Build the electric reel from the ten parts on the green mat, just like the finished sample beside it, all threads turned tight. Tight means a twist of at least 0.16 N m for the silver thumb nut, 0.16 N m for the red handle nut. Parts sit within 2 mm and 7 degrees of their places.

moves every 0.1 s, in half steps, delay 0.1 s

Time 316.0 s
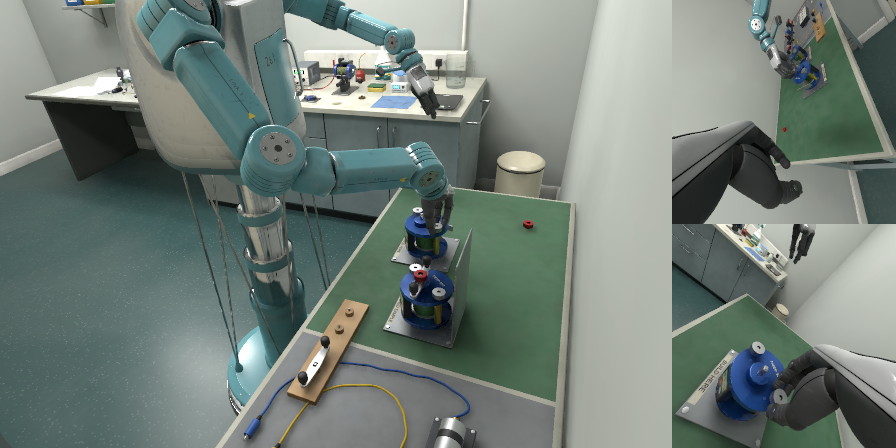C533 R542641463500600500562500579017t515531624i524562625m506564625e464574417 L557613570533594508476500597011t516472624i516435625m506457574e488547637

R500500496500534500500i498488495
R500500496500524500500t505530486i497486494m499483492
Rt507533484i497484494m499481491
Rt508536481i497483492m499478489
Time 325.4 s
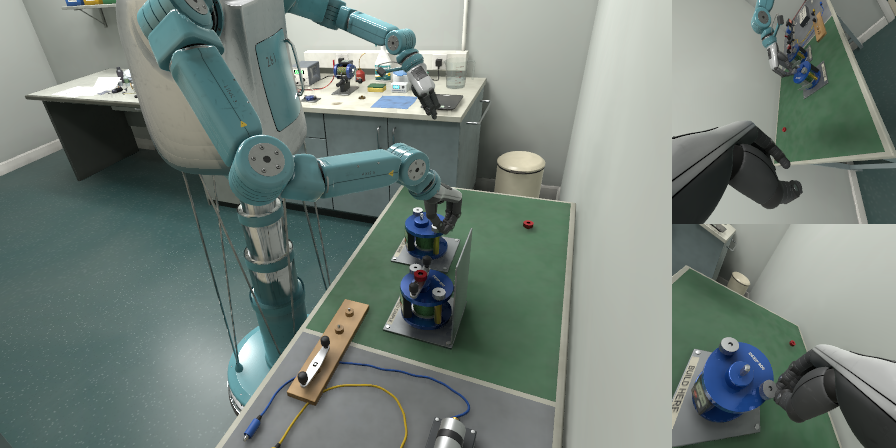C533 R544641459501600499588499547000t517548620i521558624m508551622e459577416 L558613570533594508476500597011t516472624i516435625m506457574e488547637

Rm497488494
Rt503517488i499484493m498493496
Rt498492501i495494497m498506501
Rt497471508i495508501m499519506
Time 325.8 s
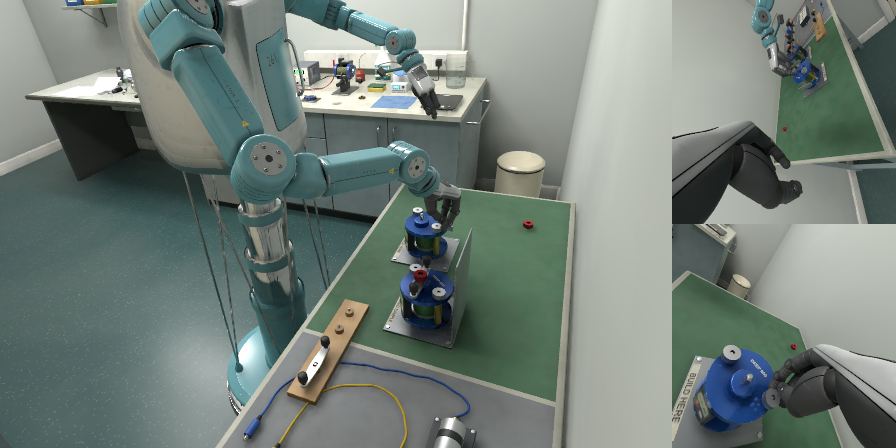C533 R544640462501600500588499548000t519560614i529557625m505546619e460577417 L558613571533594508476500597011t516472624i516435625m506457574e488547637

Rt498467510i497510501m500523507
Rt498465509i498508500m501521505
Rt498466508m501508501
Rt497466507i499501500m501501500
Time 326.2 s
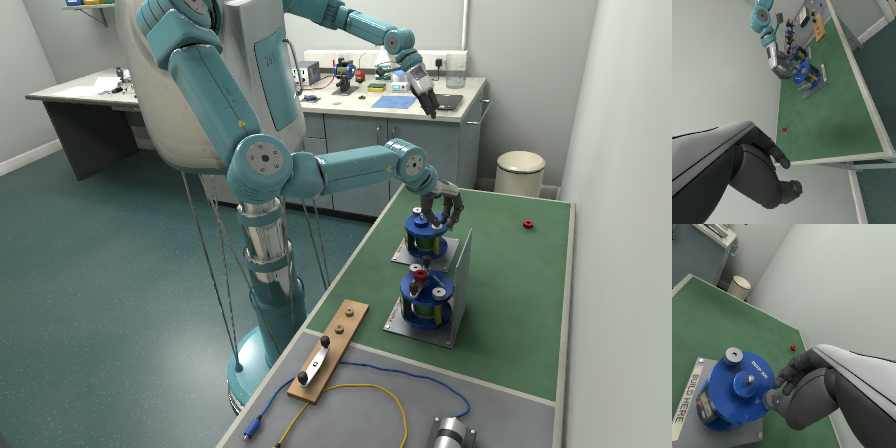C533 R543639462502600501588498548012t517542618i525568625m506570626e459577416 L557613570533594508476500597011t516472624i516435625m506457574e488547637

Rt497465507
Rt497466506m500498500
Rt497467505m500498499
Rt497467504
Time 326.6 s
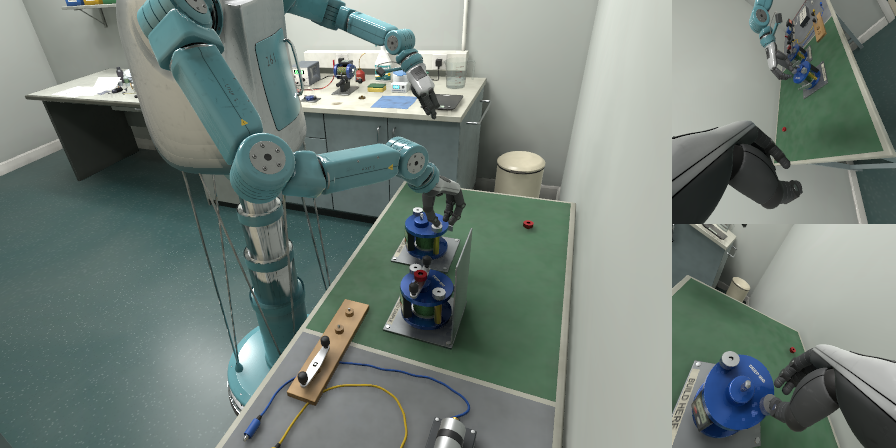C533 R544638463502600501588498548017t517537621i524568626m506569626e460577417 L558613571533594508476500597011t516472624i516435625m506457574e488547637

Rt497466504
Rt497465504
R485512490t497463503
R493496495t497462503
R494488495498496504500t497465502
R502472502500492500500t500507500
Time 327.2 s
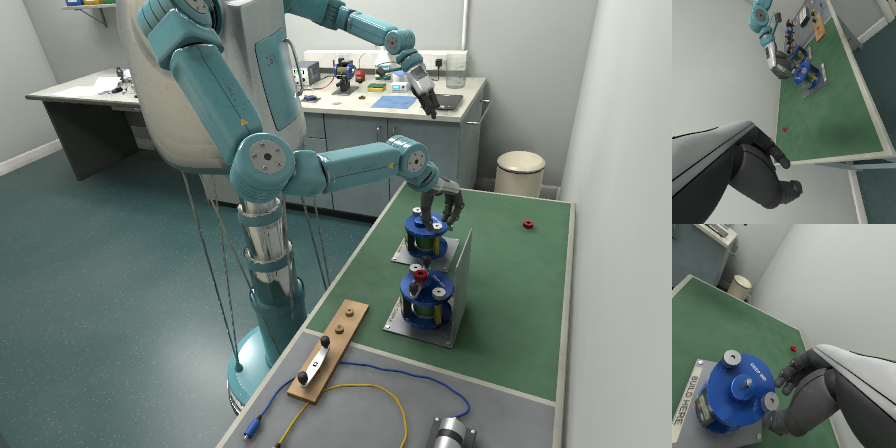C533 R543638462500600500588500548043t514510625i524568626m506568625e460577416 L557613570533594508476500597011t516472624i516435625m506457574e488547637

R496480502500482500500t501522500
R492490499500470500500t502522499
R494496497500464500500t501513499
R498498498500464500500
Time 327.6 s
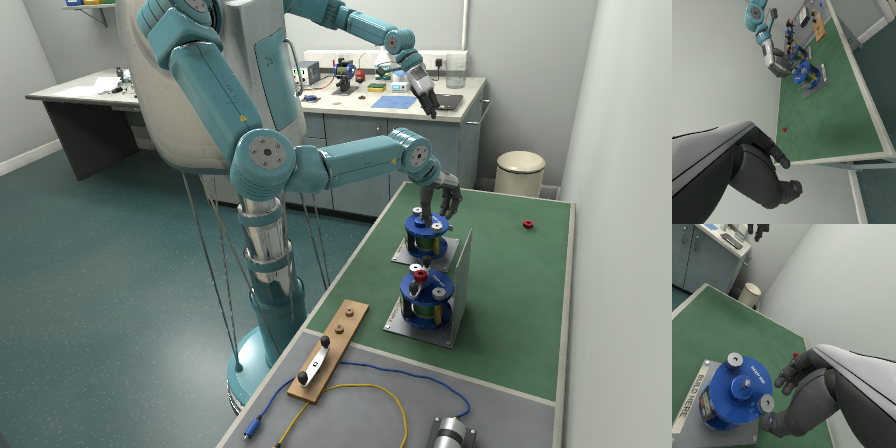C533 R542634462500600500581500559033t515520625i524568626m506568625e461574414 L557613570533594508476500597011t516472624i516435625m506457574e488547637

R500500500500466500500
R500500502500468500500
R502498502500478500500
R500500500
